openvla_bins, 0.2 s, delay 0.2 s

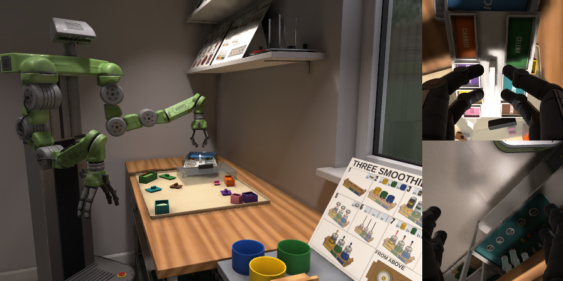R -424 256 1233, 1 99 16, 46 -15 88, 126, tips 18 -74 147, 18 74 147, -18 74 147, -18 -74 147. L -66 25 1899, 3 99 13, 100 -3 1, 23, tips 19 20 147, 18 -19 147, -18 -19 146, -18 20 147. Base. Camera 480, -1 -99 -16

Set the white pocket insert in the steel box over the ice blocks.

128 128 128 128 128 128 255 128 128 128 128 128 128 128 128 128 128 128 128 128 128 124 127 128 128 46 128 128 128 128 128 128 128 128 128 128 128 128 128 128 128
